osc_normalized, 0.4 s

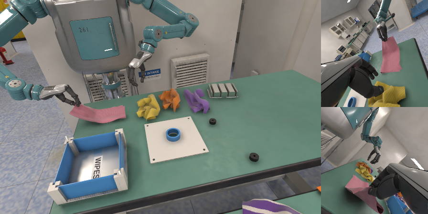R 381 -108 92, 3 55 -83, 5 83 55, 0, tips 14 38 124, 18 50 125, 3 46 125. L 344 174 133, 6 -6 -100, -65 75 -8, 32, tips 15 -23 124, 21 -70 125, 4 -70 125. Base. Camera 1102 175 503, -81 10 -57, 18 98 -8

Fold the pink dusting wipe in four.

[-0.002, 0.118, 0.286, -0.288, 0.018, 0.007, 0.99, 0.000, 0.000, 0.000, 0.000, 0.000, 0.000, 0.000, 0.000, 0.000, 0.000, 0.000, 0.000, 0.000, 0.000, 0.000, 0.34, 0.000, 0.000, 0.000, 0.000, 0.000, 0.000, 0.000, 0.000, 0.000, 0.000, 0.000, 0.000]
